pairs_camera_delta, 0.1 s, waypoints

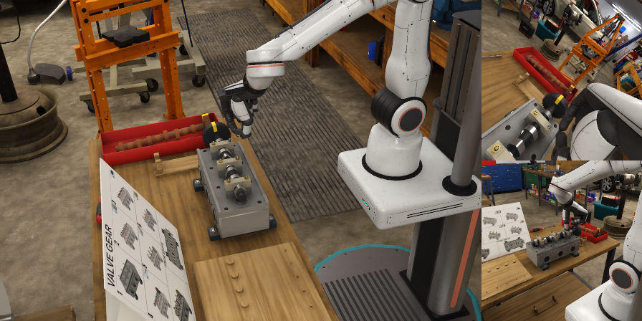R -8 -73 1510, 6 83 56, -47 -47 75, 0, tips 24 53 155, 26 78 157, 9 62 98, -14 58 87, -30 56 79. Base. Camera 958, -5 -83 -56

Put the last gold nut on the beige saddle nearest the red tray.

position x=-10 y=-9 z=-5 rotation rx=-1.7 ry=-22.8 rz=-15.4 grip=+1 thumb thumb_x=+0 thumb_y=+3 thumb_z=-1 index index_x=+0 index_y=-3 index_z=-1 middle middle_x=+0 middle_y=+0 middle_z=+0 ring ring_x=+0 ring_y=+0 ring_z=+0 little little_x=+0 little_y=+0 little_z=+0 | base forward=+0 left=+0 turn_left=+0.0
